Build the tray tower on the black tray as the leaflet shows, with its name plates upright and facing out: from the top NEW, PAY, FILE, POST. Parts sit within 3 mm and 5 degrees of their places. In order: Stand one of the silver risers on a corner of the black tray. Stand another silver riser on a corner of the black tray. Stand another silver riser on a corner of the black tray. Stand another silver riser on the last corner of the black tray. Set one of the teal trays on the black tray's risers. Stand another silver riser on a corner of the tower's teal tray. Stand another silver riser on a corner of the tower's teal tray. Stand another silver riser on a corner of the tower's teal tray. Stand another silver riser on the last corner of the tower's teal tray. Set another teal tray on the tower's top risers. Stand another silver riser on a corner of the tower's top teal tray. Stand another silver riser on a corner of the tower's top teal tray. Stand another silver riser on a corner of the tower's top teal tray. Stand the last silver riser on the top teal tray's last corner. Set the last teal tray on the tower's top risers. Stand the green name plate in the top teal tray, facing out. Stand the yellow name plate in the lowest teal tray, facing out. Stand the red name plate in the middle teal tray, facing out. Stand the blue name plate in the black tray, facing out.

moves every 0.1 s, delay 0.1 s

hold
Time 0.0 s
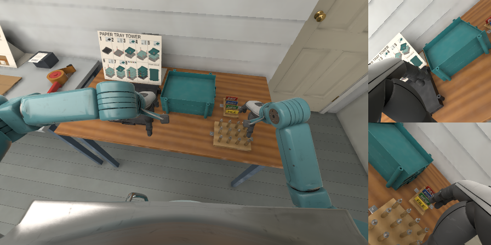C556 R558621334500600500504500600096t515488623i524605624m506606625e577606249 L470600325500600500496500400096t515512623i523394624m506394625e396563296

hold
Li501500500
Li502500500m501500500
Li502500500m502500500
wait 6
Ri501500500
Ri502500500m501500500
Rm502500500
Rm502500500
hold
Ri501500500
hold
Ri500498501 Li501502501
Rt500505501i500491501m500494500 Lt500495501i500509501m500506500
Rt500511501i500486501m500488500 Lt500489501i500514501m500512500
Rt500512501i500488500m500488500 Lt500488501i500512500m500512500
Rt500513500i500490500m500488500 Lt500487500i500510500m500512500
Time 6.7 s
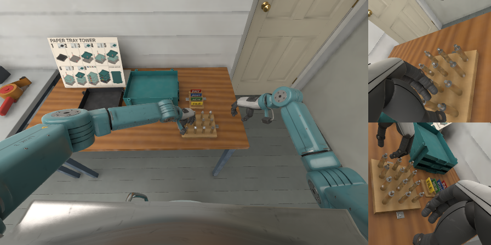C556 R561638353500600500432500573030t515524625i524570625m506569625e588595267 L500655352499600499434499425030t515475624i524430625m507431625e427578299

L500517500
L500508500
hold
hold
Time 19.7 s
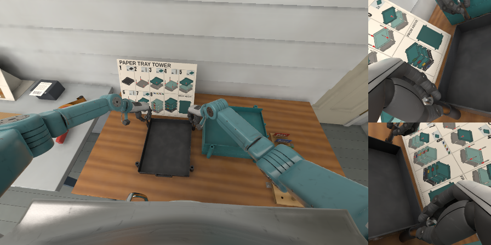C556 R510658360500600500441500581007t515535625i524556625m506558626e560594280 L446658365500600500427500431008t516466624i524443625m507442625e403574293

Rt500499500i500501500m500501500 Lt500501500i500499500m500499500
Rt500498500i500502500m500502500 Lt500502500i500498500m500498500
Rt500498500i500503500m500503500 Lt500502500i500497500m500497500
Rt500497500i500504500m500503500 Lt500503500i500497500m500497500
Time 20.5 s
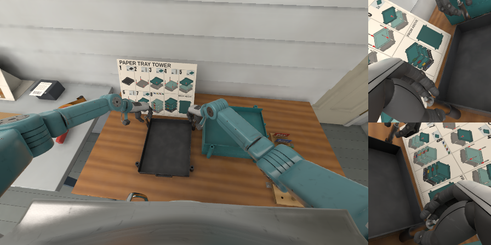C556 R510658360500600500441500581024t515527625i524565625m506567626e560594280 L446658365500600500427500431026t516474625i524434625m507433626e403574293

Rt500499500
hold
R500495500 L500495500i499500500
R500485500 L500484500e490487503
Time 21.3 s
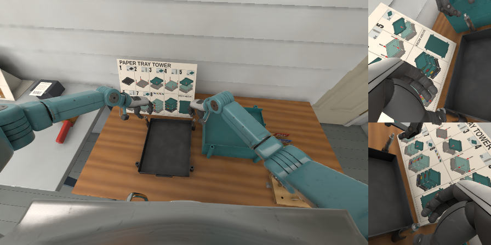C556 R513645359500600501440499580030t515524624i524569625m506569625e565594280 L449645364500600501429500430030t515476625i523431625m507431626e397567294

R519483492499495500500 L520483494499495500500
R514489494499496500500 L516488495500496500500
R508493496 L510493497
R503497499500499500500
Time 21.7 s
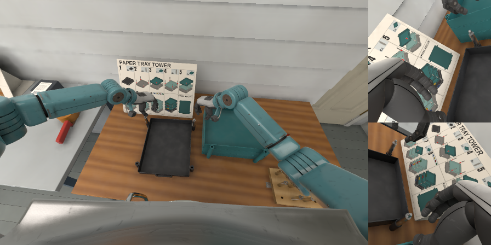C556 R520638356500600500435500576030t515524624i524569625m506569625e573594278 L456638362499600500433500426030t515476625i523431625m507431626e395562295

hold
L500500500
R500500500
B499498497
B495491490
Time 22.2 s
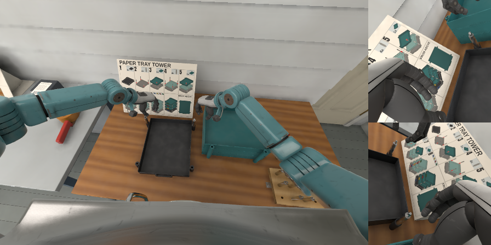C556 R520638356500600500435500576030t515524624i524569625m506569625e574593278 L457638362500600500433500426030t515476625i523431625m507431626e395562295

B489481479
B483471467
B477462457
B472455450
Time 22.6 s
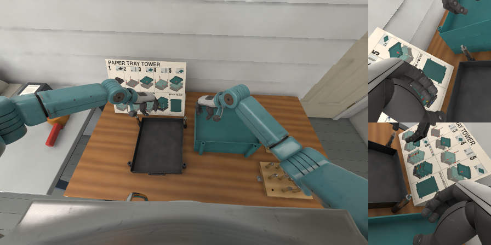C556 R520638356500600500435500576030t515524624i524569625m506569625e575593277 L457638361500600500433500426030t515476625i523431625m507431626e396562295

B469451444
B467448440
B466447438
B466447439
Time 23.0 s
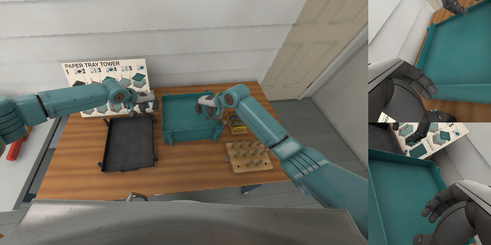C556 R520638356500600500435500576030t515524624i524569625m506569625e574593278 L457638361500600500433500426030t515476625i523431625m507431626e395562295

B468449442
B471454447
B475460453
R498500500500500499500 B480467462
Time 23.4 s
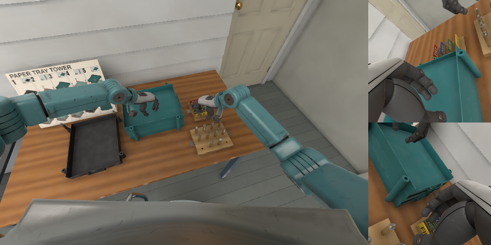C556 R520638356499600500435499576030t515524624i524569625m506569625e574593278 L457638362499600500433500426030t515476625i523431625m507431626e395562295

B486476472
B492485483
hold
hold
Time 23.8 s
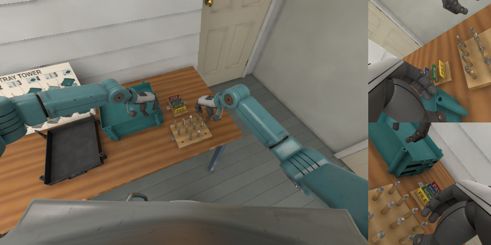C556 R520638356500600500435500576030t515524624i524569625m506569625e574593278 L457638362499600500433500426030t515476625i523431625m507431626e395562296

hold
hold
hold
hold
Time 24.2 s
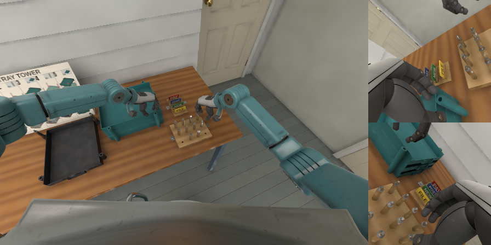C556 R520638356500600500435500576030t515524624i524569625m506569625e575593278 L457638362500600500433500426030t515476625i523431625m507431626e395562295

hold
R501500499 L501500499
R511500495500497500500 L511501496500498500500
R524500491500494500500 L522503492500495500500
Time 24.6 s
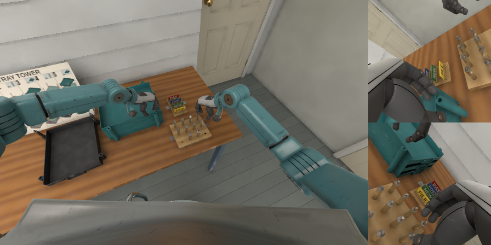C556 R520638356500600500435500576030t515524624i524569625m506569625e575593278 L457638361500600500433500426030t515476625i523431625m507431626e395562295

R537500486500491500500 L534504487500492500500
R545500482500489500500 L541504484500490500500
R548500480500488500500 L545505482500489500500
R549500480499488500500 L546505482500488500500
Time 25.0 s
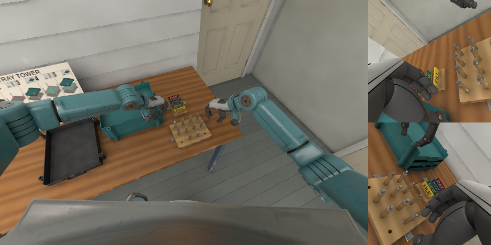C556 R537638349501600501424500565030t515524624i524569625m506569625e591591270 L473640355500600500443500418030t516476625i523431625m507431626e403570296

R549501480499488500500 L546505483500488500500e531519503
R548500481499489501500 L545505482500489500500e534517503
R542500483499490501500 L544507482500489500500e537518501
R534500486500492500500 L542511483500490500500e539519498
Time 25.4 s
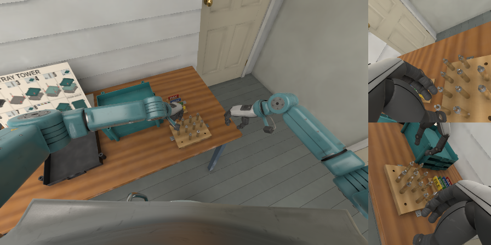C556 R555638341500600500415500553030t515524624i524569625m506569625e601588264 L490642348500600500456499410030t516476625i523431625m507431626e414576297

R524500490500494499500 L533524487500493500500e535519494
R517500493499496500500 L521535492501496500500e528517491
R509501497499498500500 L509538496
L502533499
